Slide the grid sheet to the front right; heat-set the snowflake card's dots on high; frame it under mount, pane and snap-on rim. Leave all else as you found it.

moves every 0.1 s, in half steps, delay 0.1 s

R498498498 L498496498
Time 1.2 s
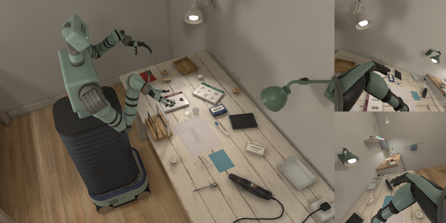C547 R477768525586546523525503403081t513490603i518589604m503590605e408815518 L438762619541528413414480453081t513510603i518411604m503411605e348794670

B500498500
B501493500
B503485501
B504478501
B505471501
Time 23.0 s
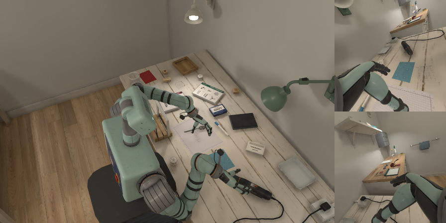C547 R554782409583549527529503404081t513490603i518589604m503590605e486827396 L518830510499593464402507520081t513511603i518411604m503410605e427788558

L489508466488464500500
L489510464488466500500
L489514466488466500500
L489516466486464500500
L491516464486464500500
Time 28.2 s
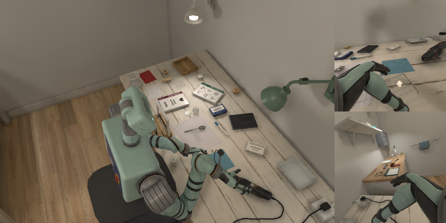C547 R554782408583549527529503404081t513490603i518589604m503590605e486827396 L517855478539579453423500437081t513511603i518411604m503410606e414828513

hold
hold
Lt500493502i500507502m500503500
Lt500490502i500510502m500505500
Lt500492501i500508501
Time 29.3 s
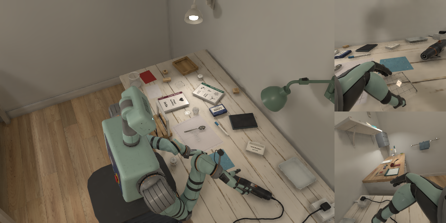C547 R554782408583549527529503404081t513490603i518589604m503590605e486827396 L518857478539579452423500437064t513499605i518425605m503419605e414828512

Li500504500m500499500
Li500504500
Li500504500
Lt500493500m500502500
Lt500484500i499508500m500505500
Lt501478499i499513499m500507500
L498492498i499514499m500506500
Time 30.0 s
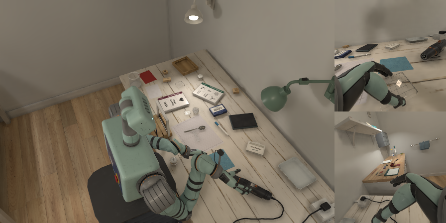C547 R554782408583549527529503404081t513490603i518589604m503590605e486827396 L518857478539579452423500437061t513497605i518427606m503420605e414828512

L500484500t500479499i500516499m500508500
L500470500t500482498
L498456498
L498442498i499513498
L498436498e516498503
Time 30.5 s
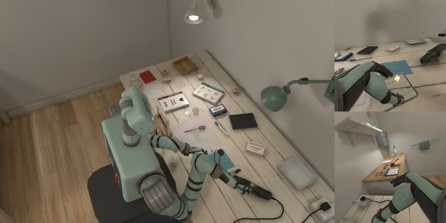C547 R554782409583549527529503404081t513490603i518589604m503590605e486827396 L518847478539579453423500437055t513494605i518430606m503423606e415828512

L500446498
L500462500
L498478500
hold
hold
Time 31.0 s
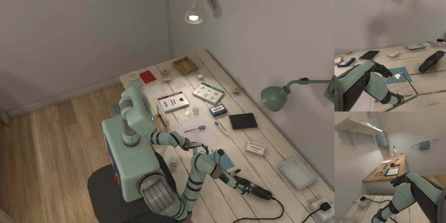C547 R554782408583549527529503404081t513490603i518589604m503590605e486826396 L518839478539579452423500437055t513494605i518430605m503423606e417828512

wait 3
L498498500
hold
hold
L500514498
L500532498
L498548500
L498556500
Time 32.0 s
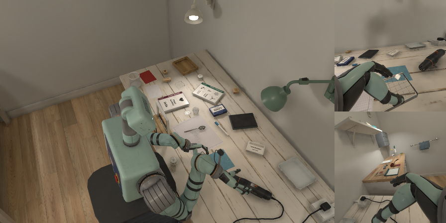C547 R554782408583549527529503404081t513490603i518589604m503590605e486826396 L518845478539579452423500437055t513494605i518430605m503423606e415828512

L498550500e494498506
L496538500
L498524500
L498512500
Lt500489501i500506501m500502500
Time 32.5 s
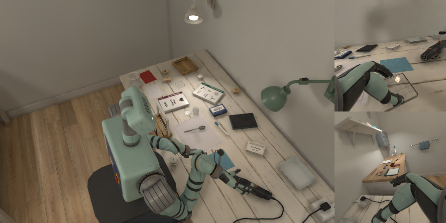C547 R554782409583549527529503404081t513490603i518589604m503590605e486826396 L518856478539579452423500437055t514494605i518430605m503423606e414828513

L498502498t499503501i500495501m500495500
Lt498512500i500485500m500491500
Lt498515498i500485499m500492499
Lt496515497
Lt495511496
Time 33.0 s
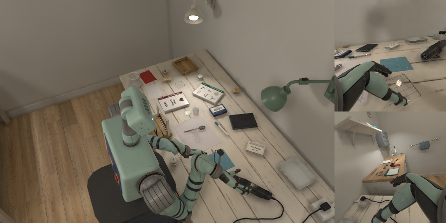C547 R554783409583549527529503404081t513490603i518589604m503590605e486826396 L518856478539579452423500437076t516504605i518415606m503415605e414828512

L498498498506500502500t496508497
L498498498512500506500t496505498
L500500496518500511500t496502499
L502500494524500513500
L500500494526498513500t495499500
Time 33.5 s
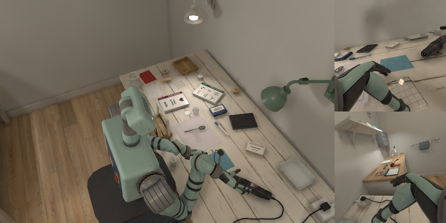C547 R554782409583549527529503404081t513490603i518589604m503590605e486826396 L518857478534585460423501437081t515513602i518414605m503414605e417829509

L500502494526498513500t494497500
L500504494520500511500t494496501e523504483
L500506496514500506500t496490503i500501500m500504501
L500508498510500502500t498488502i500503500m500506500
Lt498489502i500502500
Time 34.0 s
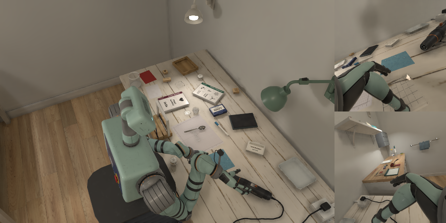C547 R554782408583549527529503404081t513490603i518589604m503590605e486827396 L518856477525593474423503437081t515512603i518416606m503415605e422830504

Lm500505500
L500508500504498498500t497489501m500505500
Lt497490501i500497498m500506500
Li500492498m500505500
Lt496491501m500505500
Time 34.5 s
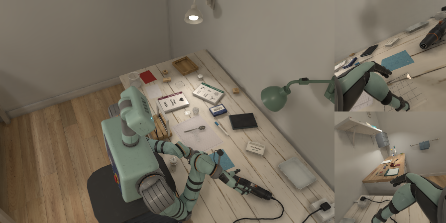C547 R554782408583549527529503404081t513490603i518589604m503590605e486827396 L517856477524594475423503437070t517506604i517421607m503424605e422830504

Lm500505500
Lt495492500m500505500
Lt495492501m500505500
Lt495496501m500505500
Lt495493501i500502501m500501500
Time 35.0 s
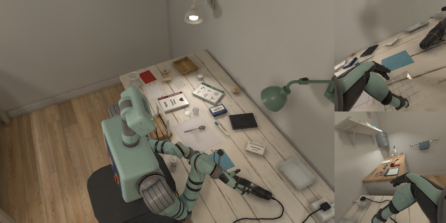C547 R554782408583549527529503404081t513490603i518589604m503590605e486827396 L518856477524594475423503437069t518503604i517413605m503431605e422830504

Lt496484501i500507502m500503499
Lt496475500i500512503m500505499
Lt496473500i500512502m500506499
L502506500m500507499
L502492502t496478499i500505500m501510498
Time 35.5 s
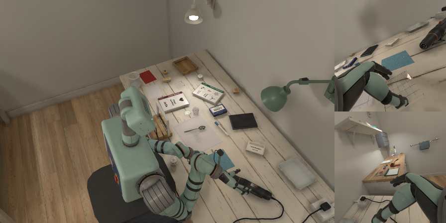C547 R554782408583549527529503404081t513490603i518589604m503590605e486827396 L517856477524594475423503437060t518499604i517426608m503429605e422830504

L502472502t495479499m501512498
L500448500t497482499m501515497e516496511
L498434498t498482498m500511498e524494515
L496454500
L498482500m500512498
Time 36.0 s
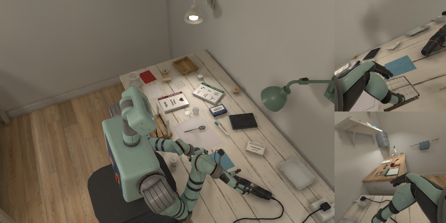C547 R554782409583549527529503404081t513490603i518589604m503590605e486826396 L518846477525594476423505436053t515493605i517429608m503426606e425830504

hold
hold
L498502498t499486499i500498500m501513498
L498508498t499489499i500496500m501512498
L498514500t499491500i500495500m501511499
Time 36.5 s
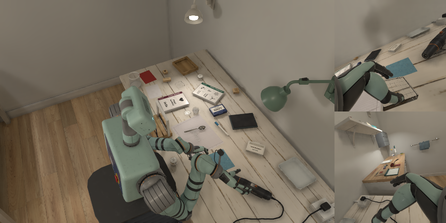C547 R554782408583549527529503404081t513490603i518589604m503590605e486826396 L518846477525594477423505436053t514492605i517428608m503425606e425830504

L498518500t499493500i500496500m500510499
L498520500t499494500i500497500
L498520500t499494500i500498500
L498516500t500495499i500502499m500507499
L498510498t500496499i500500499
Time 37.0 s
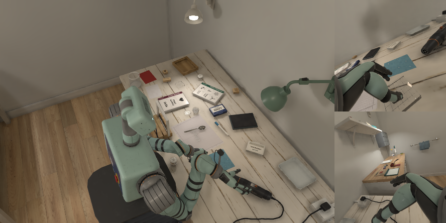C547 R554782408583549527529503404081t513490603i518589604m503590605e486826396 L518852477525594477423505436046t513487605i517423607m503435605e424829506

Lt499503501i500499499m500497501
Lt499517501i500491499m500483502
L500498500t499524499i500489498m500476501
Lt500519498i500491498m500479499
hold
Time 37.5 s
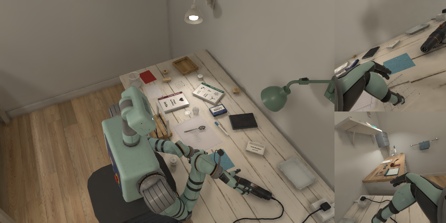C547 R554782408583549527529503404081t513490603i518589604m503590605e486826396 L518853477525594477423505436073t512503605i517414605m503419606e424829506

hold
hold
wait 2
L498498500
L498506498
L500514498
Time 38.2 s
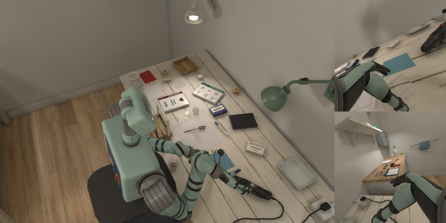C547 R554782408583549527529503404081t513490603i518589604m503590605e486826396 L518854477525594477423505436081t513510604i518412605m503411605e423829506

L500518498
L500516498e504498510
L500508498
hold
hold
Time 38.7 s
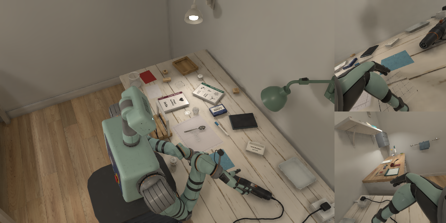C547 R554782408583549527529503404081t513490603i518589604m503590605e486827396 L518858477525594477423505436081t513510603i518412605m503411605e424829507

Lt500497501i500503501m500503500
Li500505501m500506500
Lt500501500
Li500504500m500506500
Li500504499m500506500
Li500504500m500506501
Li500504500m500505500
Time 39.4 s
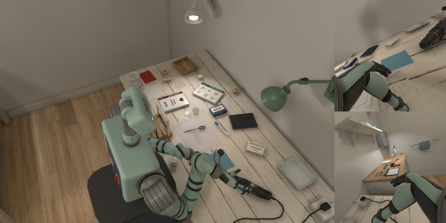C547 R554782408583549527529503404081t513490603i518589604m503590605e486827396 L518858477525594477423505436077t513510603i517420605m503420605e424829507

Li500505500m500505500
Lm500505500
Li500504500m500505500
Li500505500m500505500
Li500505500m500505500
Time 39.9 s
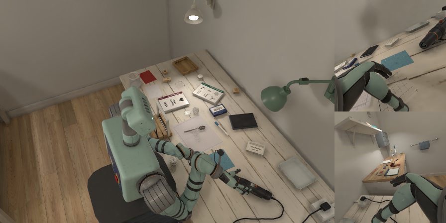C547 R554782408583549527529503404081t513490603i518589604m503590605e486827396 L518858477525594477423505436071t513510603i517426605m503428605e424829507

Li500505500m500502500
Lt500492502i500501500
Lt500487503i500502500
Lt500486503i500504500m500502499
L498498500t500489502i500506500
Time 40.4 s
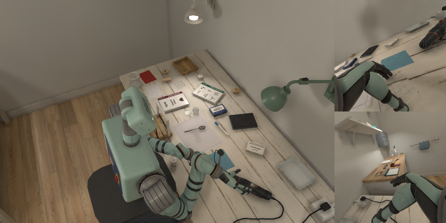C547 R554782408583549527529503404081t513490603i518589604m503590605e486827396 L518858477525594477423505436067t513508604i517428605m503429605e424829507

Lm500505499
L498496500t500491502
L498486500
L498474500
L498468498
L498470498
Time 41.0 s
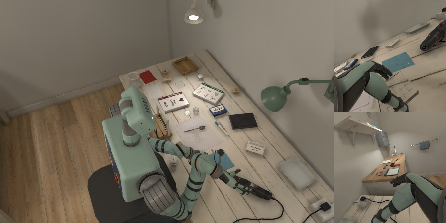C547 R554782408583549527529503404081t513490603i518589604m503590605e486827396 L518853477525594476423505436066t513508604i517428605m503429605e424829506

L500480500
hold
hold
hold
Rt504502501i500502499
Rt528520501i501511495m500507499
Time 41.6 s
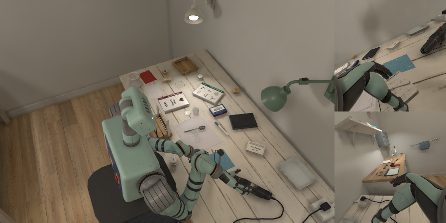C547 R554782408583549527529503404081t513490603i518589604m503590605e486827396 L518851477525594477423505436066t513508604i517428605m503429605e424830505

Rt548546491i502519490m500518495
Rt545568474i504528480m500527490
Rt513575461m500526487
Rt489556468m500520486
Rt483530482
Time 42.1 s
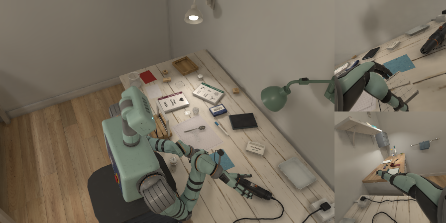C547 R554782408583549527529503404033t561574570i522617586m503622592e486827396 L518851477525594477423505436066t513508604i517428605m503429605e424830505

Rt487513492i501503496m500506494
Rt492506497
R500502502498496500500i501503497 L498492506
R506508510492490500500 L497484520
R511516518486484502500 L499478538
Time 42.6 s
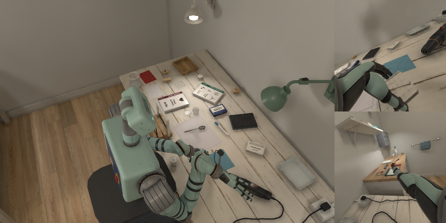C547 R555784410582550528532500405024t547587563i522619584m503628586e486827394 L518850479525594476423505436066t513508604i517428605m503429605e424829506

R515522527482478503500t501500500i500502497 L498472554e497490540
R517526531480474503500i500502497 L498472564500502498500
R517528533480474503500 L498478572500504500500
R517528531480474503500 L497486578502506500500
R517528531480472503500t499500500 L499490582502506500500
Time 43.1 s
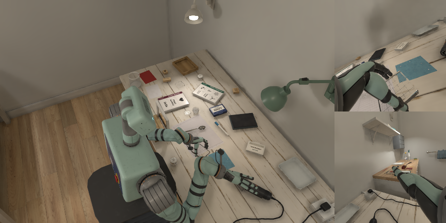C547 R560792418573559535553484417024t548587562i522619583m503628586e489827382 L518845497525594476421505439066t513508604i517428605m503429605e421825519

R517528531480472503500e528490453 L499490586500506500500t499491502m501504500e486466572
R519528533478472503500 L497492586500506500500e484460571
R519528533478474503500 L497494584500506500500
R517526531480474503500 L499492584500508500500
R513526530480472503500 L497490584500508500500
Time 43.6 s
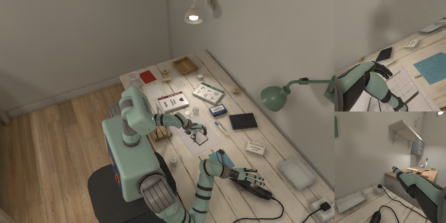C547 R565801428561569538572471437024t547587563i522619583m503628586e497824372 L518844521523594474417505444067t512508604i518428605m504429606e417815537

R511526530480472503500 L497490584500506498500
R509526530480472503500 L497492584500506498500t501491502
R505528532480472503500e533478475 L499492584502506500500
R501528530480474503500e533476479 L497492574502506500500
R499526530480474503500 L498494554500504500500
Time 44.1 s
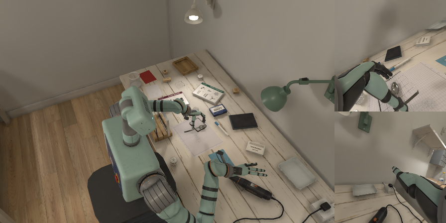C547 R567810437549579537586463464024t547587562i522619583m503628586e505819365 L518842544522594473414505450066t512508604i518428605m504429606e414803549

R497526530480472503500 L499494532500502500500
R493526528480472503500
R489528528480474505500i500502498
R487528530480474505500i500502497 Lt502492502
R485528528478474503500e526480499 L498496498
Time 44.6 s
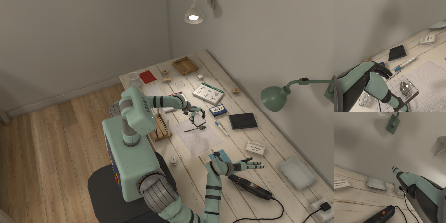C547 R565819445538587531592462495025t547587562i522620582m503628586e511814363 L518842548521594473413505451067t513508604i518428605m504429606e414801551

R479526529480472503500i500502497e526480501
R477526529480474503500i500502498e520484505
R475526529480474503500
R471528529480474505500
R467528527480474505500i500501498
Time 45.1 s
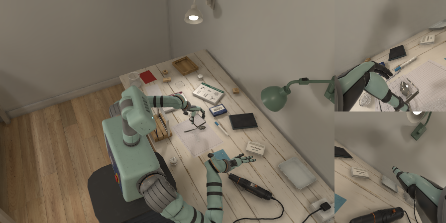C547 R558828454528594520591467526025t547587562i522621581m503628586e516810365 L518842548521594473413505451067t514508604i518428605m504429606e414801551

R465526529480474503500
R463528529480474503500i500499500
R461528527480474503500i500499501 Lt499491502
R459528527478474505500e515490525
R459528529480474505500
